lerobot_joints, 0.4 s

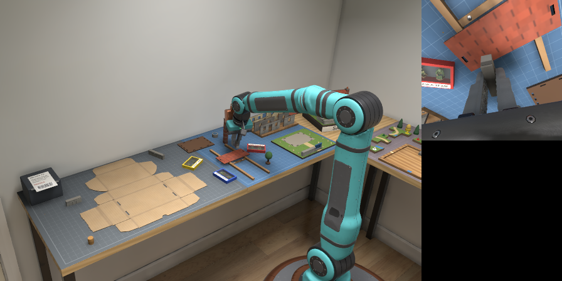R joints 1 -3 114 -5 54 19, 662 -26 63, 25 -7 -97, 31 95 1, 13. Base. Camera -553 1078 942, 69 -55 -47, -61 -79 3
{"j1.pos": 1.0, "j2.pos": -2.9, "j3.pos": 114.0, "j4.pos": -4.8, "j5.pos": 54.3, "j6.pos": 19.1, "grip.pos": 12, "forward.pos": 0.0, "left.pos": 0.0, "turn_left.pos": 0.0}

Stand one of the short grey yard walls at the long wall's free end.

{"j1.pos": 15.3, "j2.pos": -8.3, "j3.pos": 119.0, "j4.pos": 2.0, "j5.pos": 54.3, "j6.pos": -8.2, "grip.pos": 7, "forward.pos": 0.0, "left.pos": 0.0, "turn_left.pos": 0.0}
